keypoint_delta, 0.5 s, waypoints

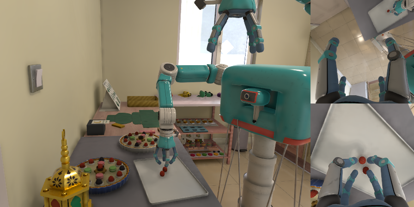R 56 460 887, 0 100 0, 14 0 -99, 35, tips 0 -24 123, 24 0 124, 0 24 123, -24 0 123. L 190 -24 544, 0 100 0, -48 0 88, 126, tips 0 73 123, 73 0 123, 0 -73 123, -73 0 123. Base. Camera 1272, 1 21 98, 100 -2 0

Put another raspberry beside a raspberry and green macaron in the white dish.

R500525500501500489497500512t500505500i494500500m500494500r507500500 L500500500
